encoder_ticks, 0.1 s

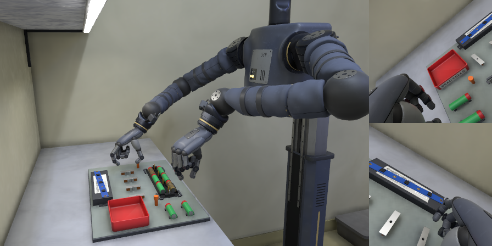R joints 50 45 -75 99 29 -53 69, 571 -175 54, 3 19 -98, 100 0 3, 37, tips 15 11 113, 15 83 114, 7 44 74, -10 40 66, -21 39 60. L joints 64 61 -86 128 33 -71 77, 461 193 140, -2 0 -100, -100 1 2, 7, tips 15 -31 124, 16 -62 125, 6 -43 74, -10 -40 66, -21 -39 60. Torso joints 794. Base. Camera 716 955 477, -30 -92 -23, -95 31 -1
2618,2558,1198,3175,2383,1446,2834,37,15,11,113,15,83,114,7,44,74,-10,40,66,-21,39,60,2778,2737,1066,3510,2429,1235,2920,7,15,-31,124,16,-62,125,6,-43,74,-10,-40,66,-21,-39,60,794,0,0,2048

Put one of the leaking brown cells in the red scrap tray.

2640,2603,1213,3238,2418,1410,2823,38,15,11,113,15,82,113,7,44,74,-10,40,66,-21,39,59,2764,2640,1055,3485,2403,1178,2965,7,15,-30,124,15,-62,126,6,-43,74,-10,-40,66,-21,-40,60,794,0,0,2048
